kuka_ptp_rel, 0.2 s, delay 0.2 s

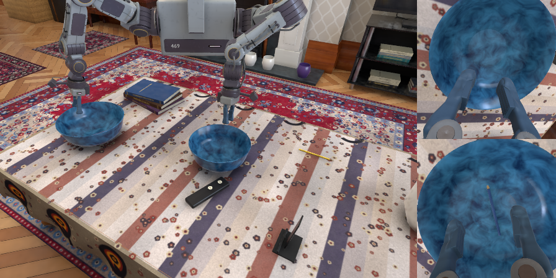R joints 135 28 -49 123 -17 6 6, 221 -489 165, 13 -20 -97, -83 -56 0, 55. L joints 117 21 50 127 51 9 68, 326 123 183, 21 -5 -98, 85 -49 21, 26. Torso joints 223. Base. Camera 1190 48 746, -80 0 -61, 0 100 1

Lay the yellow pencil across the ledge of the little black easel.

R: PTP_REL {A1 0.14, A2 -0.07, A3 -0.12, A4 0.00, A5 -0.01, A6 0.05, A7 -0.03}
R: GRIP(72.0)
L: PTP_REL {A1 0.57, A2 6.93, A3 -5.94, A4 -0.93, A5 -1.32, A6 2.42, A7 -9.63}
